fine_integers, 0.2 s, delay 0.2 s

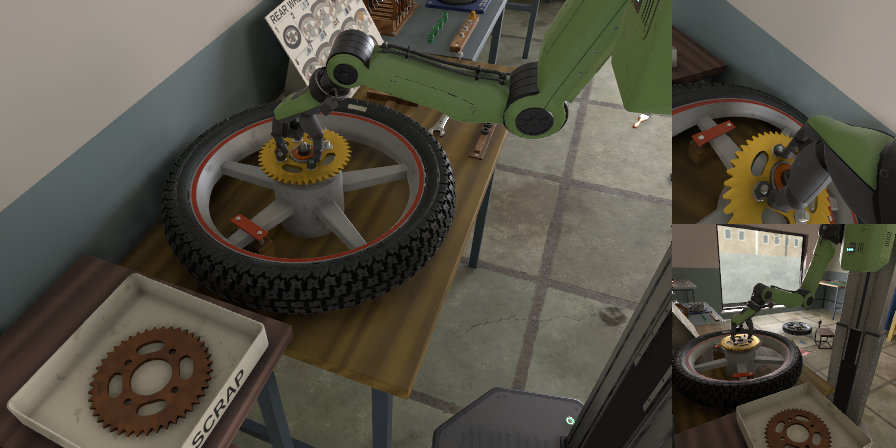R 553 -237 175, 0 -1 -100, 97 -23 0, 32, tips 14 15 125, 14 80 126, 6 44 75, -10 40 66. Base. Camera 287 535 777, 19 -69 -70, -98 -21 -6
55267,-23679,17547,24575,19452,-131,3193,1420,1479,12466,1412,7988,12574,615,4357,7454,-995,4024,6618,0,0,0

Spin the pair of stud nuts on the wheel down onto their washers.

54840,-21900,17523,24799,19612,340,3119,1513,1418,12394,1538,7787,12565,613,4358,7466,-995,4025,6649,3,0,-6
